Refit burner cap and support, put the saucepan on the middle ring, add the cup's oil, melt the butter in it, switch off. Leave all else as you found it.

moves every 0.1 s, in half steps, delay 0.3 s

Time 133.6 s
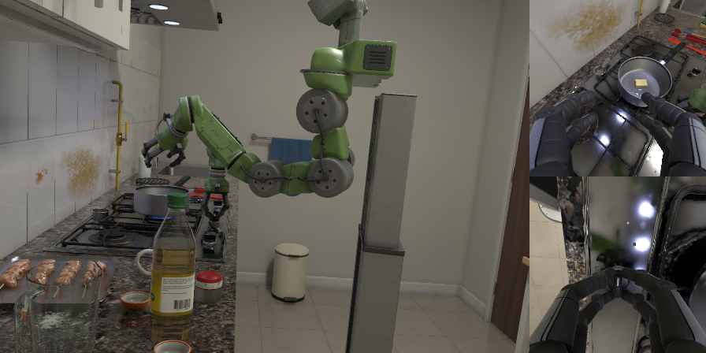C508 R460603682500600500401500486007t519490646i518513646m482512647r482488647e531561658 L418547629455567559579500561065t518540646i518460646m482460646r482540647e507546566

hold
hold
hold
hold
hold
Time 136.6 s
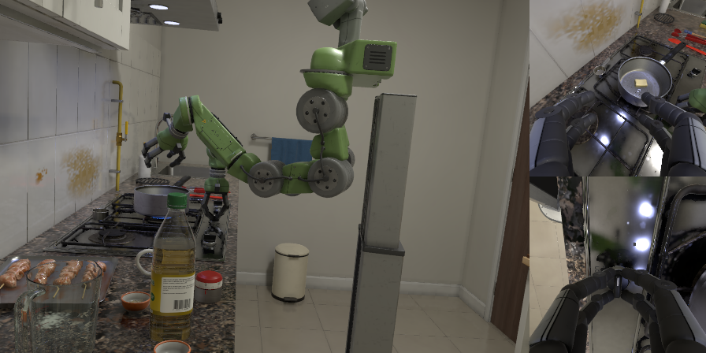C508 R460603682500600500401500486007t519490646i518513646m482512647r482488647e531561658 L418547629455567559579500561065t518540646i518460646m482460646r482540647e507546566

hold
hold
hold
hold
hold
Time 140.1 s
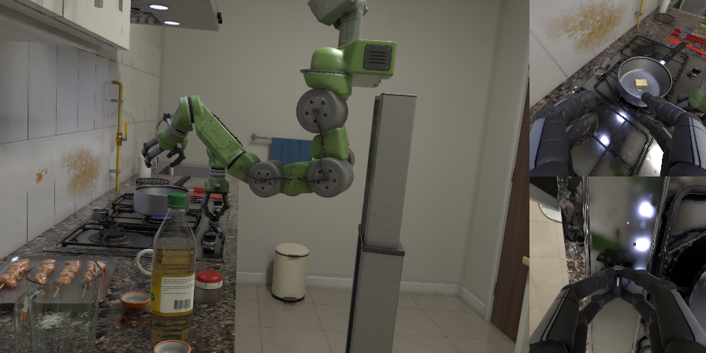C508 R460603682500600500401500486007t519490646i518513646m482512647r482488647e531561658 L418547629455567559579500561065t518540646i518460646m482460646r482540647e507546566

hold
hold
hold
hold
hold
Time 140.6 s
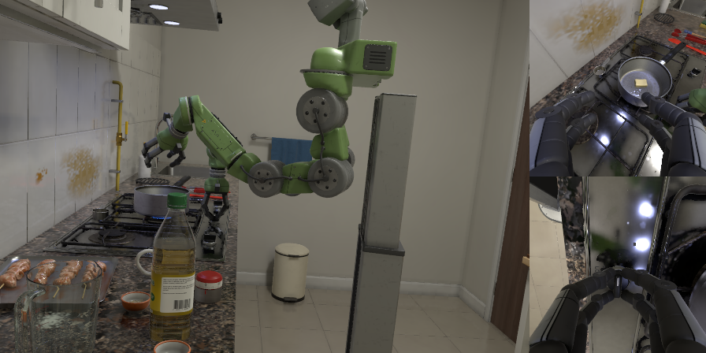C508 R460603682500600500401500486007t519490646i518513646m482512647r482488647e531561658 L418547629455567559579500561065t518540646i518460646m482460646r482540647e507546566

hold
hold
hold
hold
hold
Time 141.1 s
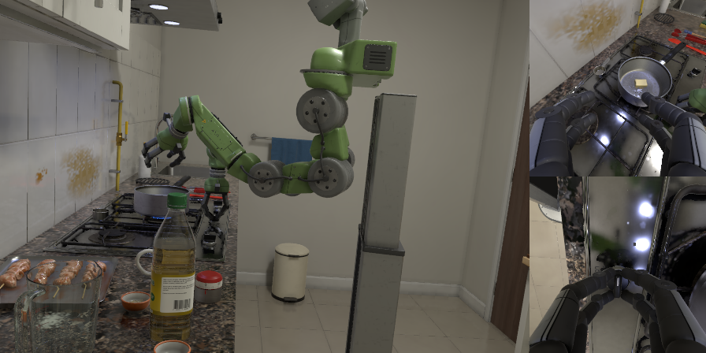C508 R460603682500600500401500486007t519490646i518513646m482512647r482488647e531561658 L418547629455567559579500561065t518540646i518460646m482460646r482540647e507546566

hold
hold
hold
hold
hold
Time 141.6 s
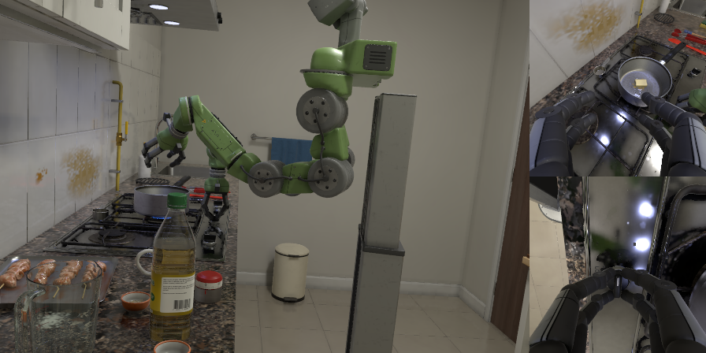C508 R460603682500600500401500486007t519490646i518513646m482512647r482488647e531561658 L418547629455567559579500561065t518540646i518460646m482460646r482540647e507546566

hold
hold
hold
hold
hold
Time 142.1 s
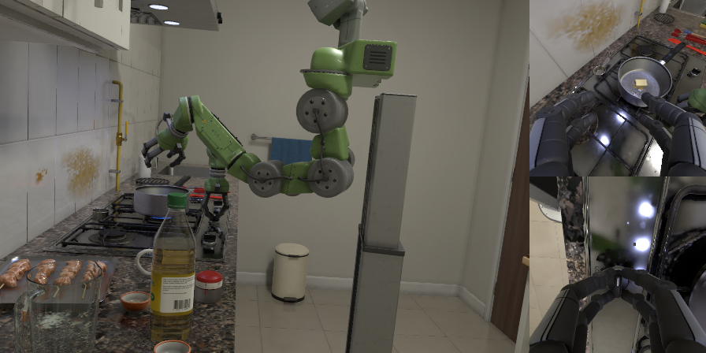C508 R460603682500600500401500486007t519490646i518513646m482512647r482488647e531561658 L418547629455567559579500561065t518540646i518460646m482460646r482540647e507546566

hold
hold
hold
hold
hold
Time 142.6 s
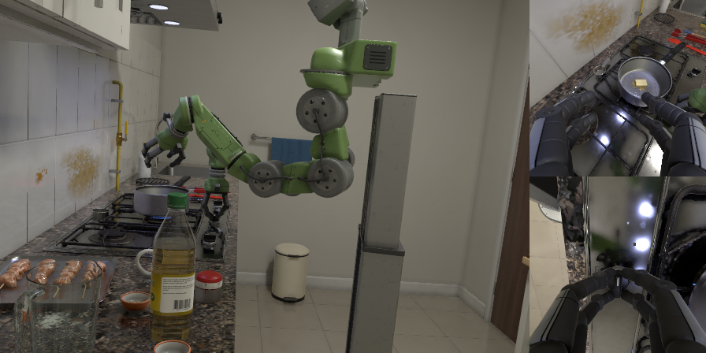C508 R460603682500600500401500486007t519490646i518513646m482512647r482488647e531561658 L418547629455567559579500561065t518540646i518460646m482460646r482540647e507546566

hold
hold
hold
hold
hold
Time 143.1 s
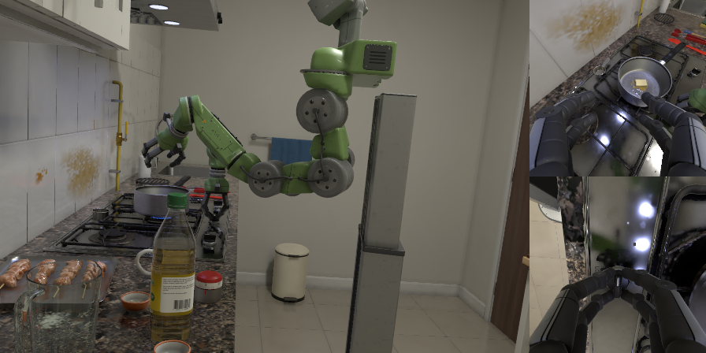C508 R460603682500600500401500486007t519490646i518513646m482512647r482488647e531561658 L418547629455567559579500561065t518540646i518460646m482460646r482540647e507546566

hold
hold
hold
hold
hold
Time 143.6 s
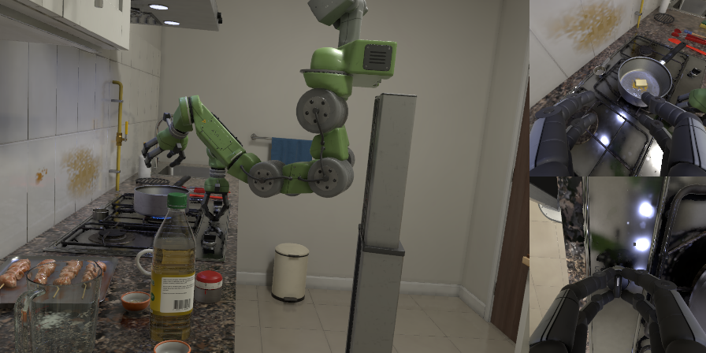C508 R460603682500600500401500486007t519490646i518513646m482512647r482488647e531561658 L418547629455567559579500561065t518540646i518460646m482460646r482540647e507546566

hold
hold
hold
hold
hold
